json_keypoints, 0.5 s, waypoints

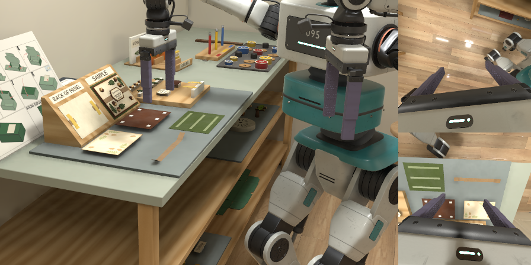R 480 -251 156, -1 0 -100, 89 46 -1, 119. L 430 330 230, 0 0 -100, -57 -82 0, 128. Base. Camera 1339 1026 626, -58 -73 -36, -79 61 2
{"right": {"points": [481.1, -251.2, 276.0, 418.1, -282.8, 156.6, 541.7, -219.3, 155.5]}, "left": {"points": [429.5, 329.6, 350.0, 387.5, 269.0, 229.8, 472.0, 390.5, 230.2]}, "base": [0.0, 0.0, 0.000]}

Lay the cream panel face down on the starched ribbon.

{"right": {"points": [570.2, -281.3, 214.1, 510.2, -245.5, 94.3, 629.7, -316.4, 93.9]}, "left": {"points": [429.9, 329.3, 349.9, 387.7, 268.7, 229.7, 472.3, 390.2, 230.0]}, "base": [0.1, 0.0, 0.000]}
